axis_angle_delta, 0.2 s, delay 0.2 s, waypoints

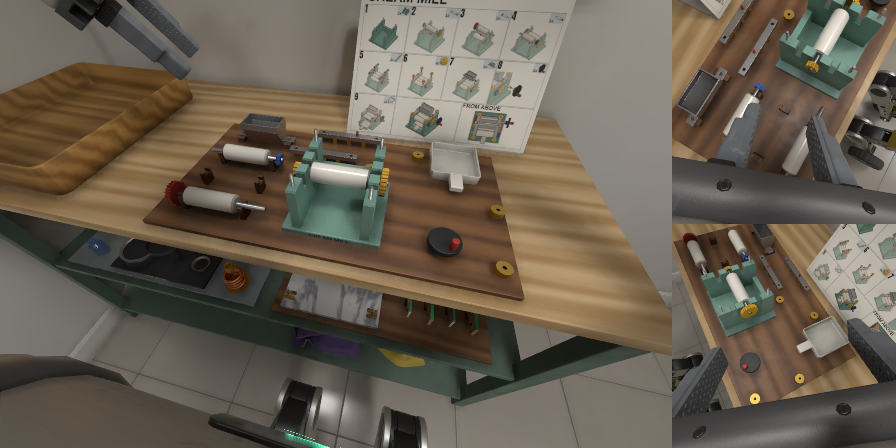R 420 -174 1146, 40 64 -66, 92 -31 26, 110. L 429 296 1052, 29 -48 -83, -93 -33 -14, 44. Base. Head 14 50. Camera 115 19 1165, 62 16 -77, 24 -97 0

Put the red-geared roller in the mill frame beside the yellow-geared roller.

right position: 0.0 0.0 0.0
left position: -2.6 7.1 -0.5; rotation: -0.45 -0.21 0.87 7.3
base: 0.0 0.0 0.0
